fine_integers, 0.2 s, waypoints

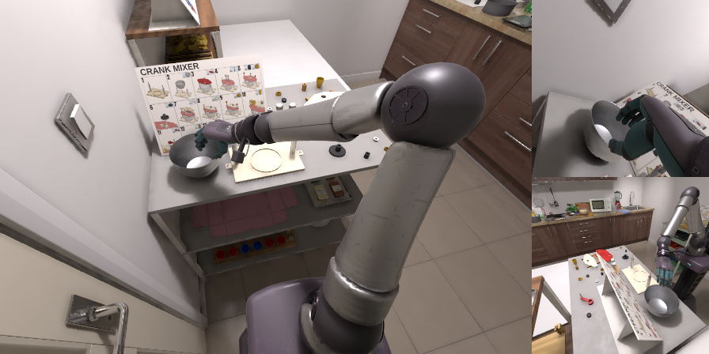R 537 262 125, 20 39 -90, 42 80 44, 36, tips 15 21 125, 21 72 125, 4 72 125, -12 73 122, -27 75 109. Base. Camera 17 145 633, 62 -7 -78, -11 -99 0
53683,26189,12496,7033,28805,6615,3569,1501,2148,12453,2097,7200,12538,407,7234,12525,-1245,7282,12173,-2730,7467,10932,0,0,0

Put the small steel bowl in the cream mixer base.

54108,25503,12292,7684,28541,6512,3615,1527,2073,12402,2094,7171,12526,406,7149,12477,-1247,7277,12176,-2729,7452,10940,1,0,0
